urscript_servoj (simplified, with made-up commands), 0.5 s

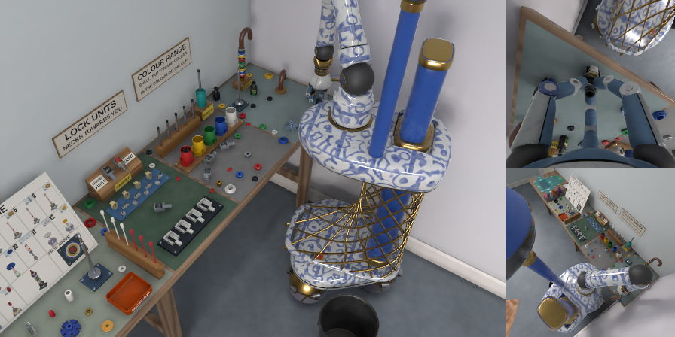R joints 56 39 0 137 1 4 -133, 228 -250 52, 0 0 -100, 25 97 0, 12, tips 0 -14 145, 11 7 145, -12 7 145. Torso joints 584. Base. Camera -87 1408 1376, 24 -65 -72, -94 -34 0
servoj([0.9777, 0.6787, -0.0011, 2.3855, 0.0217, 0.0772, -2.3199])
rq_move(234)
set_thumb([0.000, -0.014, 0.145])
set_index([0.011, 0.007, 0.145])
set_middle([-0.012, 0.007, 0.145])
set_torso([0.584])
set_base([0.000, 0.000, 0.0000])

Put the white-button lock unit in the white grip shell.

servoj([0.9099, 0.5760, -0.0119, 2.4033, 0.0429, 0.1618, -2.2646])
rq_move(255)
set_thumb([0.000, -0.009, 0.143])
set_index([0.005, 0.003, 0.142])
set_middle([-0.006, 0.004, 0.143])
set_base([0.000, 0.000, 0.0002])
